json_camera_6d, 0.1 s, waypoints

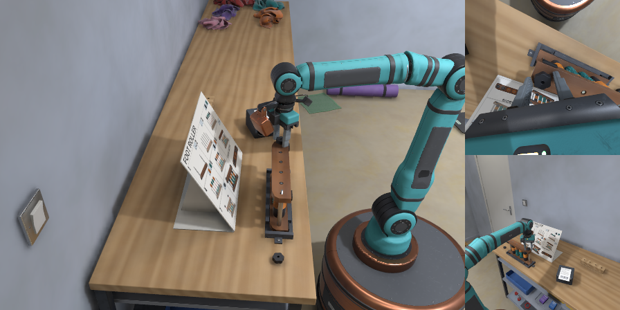R 163 -52 1454, 0 81 59, 53 50 -69, 42. Base. Camera 1824, 0 -81 -58
{"arm": {"position": [0.163, -0.052, 1.454], "rotation": [0.850, -0.308, 0.427, 0.527, 0.500, -0.688], "gripper": 0.042}, "base": [0.000, 0.000, 0.000]}

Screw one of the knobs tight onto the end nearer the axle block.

{"arm": {"position": [0.162, -0.052, 1.455], "rotation": [0.581, -0.475, 0.660, 0.814, 0.343, -0.470], "gripper": 0.042}, "base": [0.000, -0.001, 0.000]}
